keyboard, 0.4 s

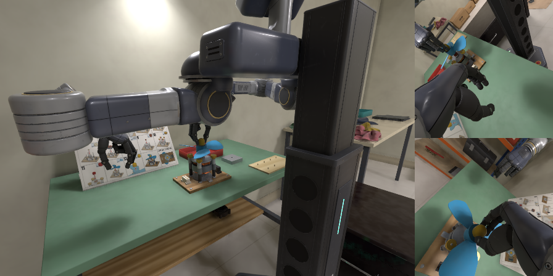R -30 214 767, 0 100 -1, -81 -1 -58, 13, tips 17 32 123, 18 66 126, 3 53 123, -10 43 56, -22 42 51. L -286 235 576, 0 100 0, -96 0 -28, 40, tips 15 -19 124, 24 -74 125, 7 -74 125, -10 -40 66, -22 -39 59. Base. Camera 388, 0 26 97, 100 2 0

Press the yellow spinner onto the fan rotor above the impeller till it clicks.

R> z6 thumb -3 -43 21 index -1 32 12 middle -2 18 10
